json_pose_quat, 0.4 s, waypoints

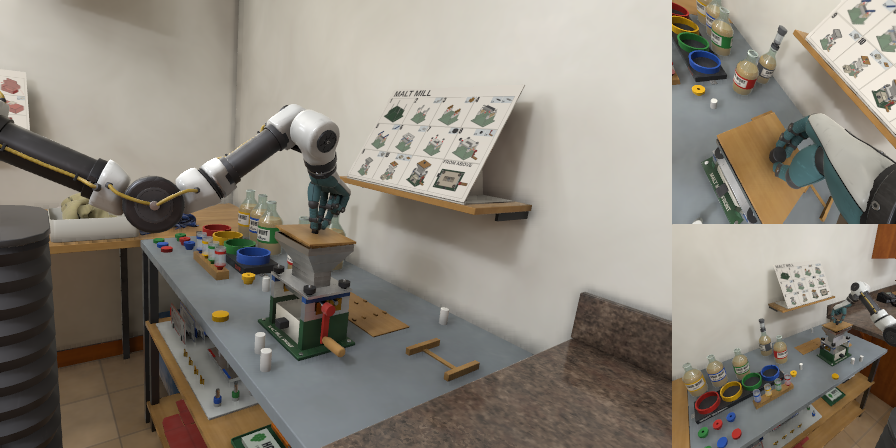R 643 -264 268, -6 8 -100, 87 49 -2, 15, tips 14 32 124, 24 65 125, 6 59 124, -10 43 56, -22 42 51. Base. Camera 142 -1021 471, 57 79 -22, 82 -57 8
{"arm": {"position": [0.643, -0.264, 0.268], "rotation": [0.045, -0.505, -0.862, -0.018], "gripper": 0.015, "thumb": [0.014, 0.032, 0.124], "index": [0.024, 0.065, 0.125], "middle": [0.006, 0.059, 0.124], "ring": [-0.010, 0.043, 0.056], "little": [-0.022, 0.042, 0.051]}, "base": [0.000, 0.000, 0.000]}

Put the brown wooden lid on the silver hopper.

{"arm": {"position": [0.640, -0.263, 0.262], "rotation": [0.020, -0.509, -0.861, -0.015], "gripper": 0.000, "thumb": [0.017, 0.050, 0.118], "index": [0.022, 0.053, 0.121], "middle": [0.006, 0.052, 0.121], "ring": [-0.010, 0.044, 0.055], "little": [-0.021, 0.041, 0.052]}}
